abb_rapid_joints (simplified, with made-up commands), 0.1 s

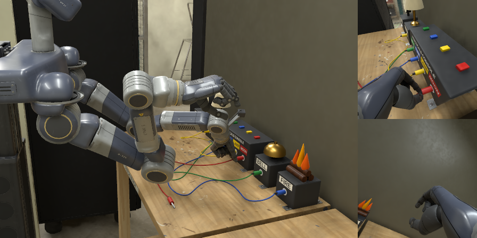R joints -1 63 36 124 12 -106 -30, 499 -318 389, 72 0 -69, 69 0 72, 14, tips 15 26 124, 15 68 125, 7 43 74, -10 40 66, -22 39 59. L joints -10 60 -32 42 -9 -94 138, 685 106 43, 52 -10 -85, 13 -97 19, 0, tips 15 -39 124, 16 -56 126, 6 -45 63, -10 -43 56, -22 -41 51. Torso joints 577. Base. Camera 185 -1174 676, 20 92 -33, 98 -21 2
T_ROB_R: MoveAbsJ [-1.2,62.5,35.5,124.0,11.5,-105.8,-30.4], v10, fine, tool0;
T_ROB_R: g_MoveTo 14.4;
T_ROB_R: Set_thumb [15.2,26.1,124.3];
T_ROB_R: Set_index [15.2,67.8,125.1];
T_ROB_R: Set_middle [6.6,43.2,73.6];
T_ROB_R: Set_ring [-9.8,40.4,65.9];
T_ROB_R: Set_little [-21.6,38.7,59.3];
T_ROB_L: MoveAbsJ [-10.3,60.1,-32.4,41.9,-9.5,-94.2,138.5], v10, fine, tool0;
T_ROB_L: g_MoveTo 0.0;
T_ROB_L: Set_thumb [14.7,-39.4,124.3];
T_ROB_L: Set_index [16.0,-55.8,126.1];
T_ROB_L: Set_middle [6.4,-45.0,63.2];
T_ROB_L: Set_ring [-9.8,-42.7,56.0];
T_ROB_L: Set_little [-21.8,-41.3,50.7];
Set_torso [577.1];
Set_base [0.0,0.0,0.0];

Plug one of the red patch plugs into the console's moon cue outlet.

T_ROB_R: Set_thumb [15.2,26.2,124.3];
T_ROB_R: Set_index [15.4,68.3,125.0];
T_ROB_R: Set_middle [6.5,42.9,73.0];
T_ROB_R: Set_ring [-9.9,40.1,65.2];
T_ROB_R: Set_little [-21.1,39.5,58.8];
T_ROB_L: MoveAbsJ [-10.1,59.8,-32.5,42.8,-9.6,-94.7,138.3], v40, fine, tool0;
T_ROB_L: g_MoveTo 8.1;
T_ROB_L: Set_thumb [14.7,-27.4,124.3];
T_ROB_L: Set_index [15.0,-66.8,125.1];
T_ROB_L: Set_middle [6.4,-44.0,69.9];
T_ROB_L: Set_ring [-9.8,-40.7,64.0];
T_ROB_L: Set_little [-20.8,-39.3,57.7];
Set_base [-0.1,0.0,0.0];
